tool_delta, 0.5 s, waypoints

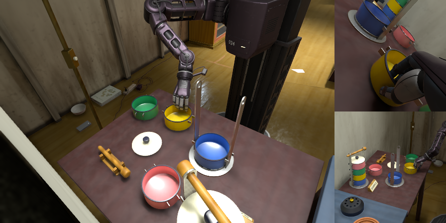R 36 529 605, -5 98 -18, -22 -19 -96, 0, tips 15 32 104, 19 47 106, 3 42 104, -11 41 102, -23 44 92. Base. Camera 564, -5 67 74, 100 7 0

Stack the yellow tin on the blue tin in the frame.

R512515462500501500501t501522490i497484493m500498499r501496498l500498499 B500500500
